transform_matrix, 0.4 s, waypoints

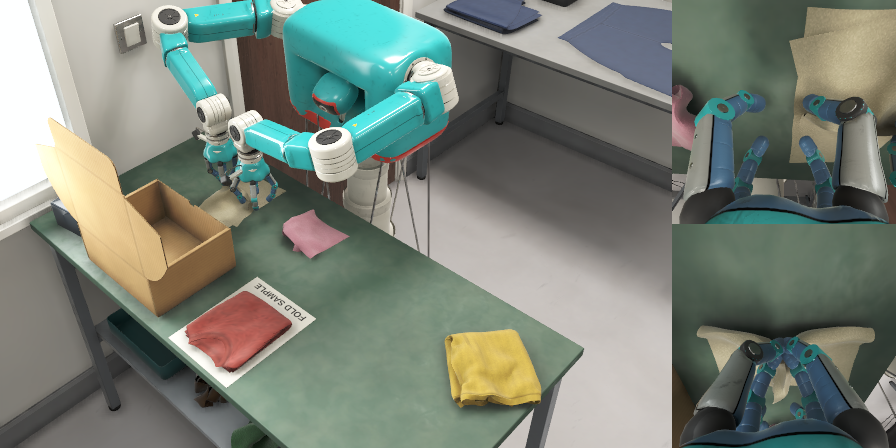R 396 -138 52, 0 0 -100, -79 61 0, 0, tips 0 -4 123, 4 0 124, 0 6 122, -10 0 124. L 388 -11 53, 0 1 -100, 80 -61 -1, 52, tips 0 33 123, 32 0 123, 0 -32 123, -32 0 123. Base. Camera 1237 1293 1257, -50 -58 -64, -74 67 -3
right matrix: -0.611 -0.792 -0.004 0.396 -0.792 0.611 -0.003 -0.138 0.005 0.001 -1.000 0.052; gripper: 0.000; thumb: 0.000 -0.004 0.123; index: 0.004 0.000 0.124; middle: 0.000 0.006 0.122; ring: -0.010 0.000 0.124
left matrix: 0.606 0.795 0.003 0.388 0.795 -0.606 0.014 -0.011 0.013 -0.006 -1.000 0.053; gripper: 0.052; thumb: 0.000 0.033 0.123; index: 0.032 0.000 0.123; middle: 0.000 -0.032 0.123; ring: -0.032 0.000 0.123
base: 0.000 0.000 0.000

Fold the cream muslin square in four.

right matrix: -0.611 -0.792 -0.004 0.396 -0.792 0.611 -0.003 -0.137 0.005 0.001 -1.000 0.052; thumb: 0.000 0.027 0.095; index: -0.037 0.000 0.076; middle: 0.000 -0.031 0.082; ring: 0.033 0.000 0.080
left matrix: 0.599 0.800 0.007 0.386 0.800 -0.599 0.029 0.001 0.027 -0.012 -1.000 0.054; gripper: 0.053; index: 0.033 0.000 0.123; ring: -0.033 0.000 0.123
